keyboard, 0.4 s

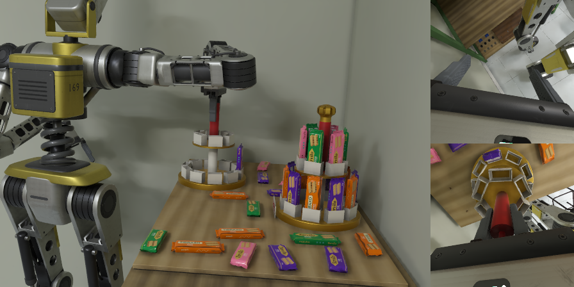R 7 218 1458, 0 100 0, -25 0 -97, 29. L -471 430 1566, 57 78 -25, -71 32 -62, 110. Base. Camera 1292, 1 20 98, 100 -4 0

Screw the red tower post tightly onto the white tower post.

R> a1 w1 e38 x5
